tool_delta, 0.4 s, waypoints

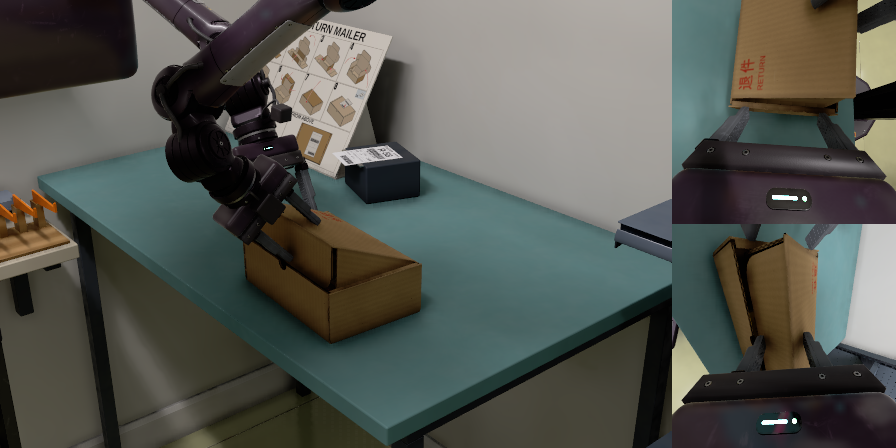R -64 523 1160, 56 74 37, 61 -67 41, 54. L -96 552 1299, 28 86 -42, -83 0 -56, 99. Base. Camera 635, -1 40 92, 100 2 0

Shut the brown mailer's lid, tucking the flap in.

R499487496505500500508 L498501504500499500501 B500500500
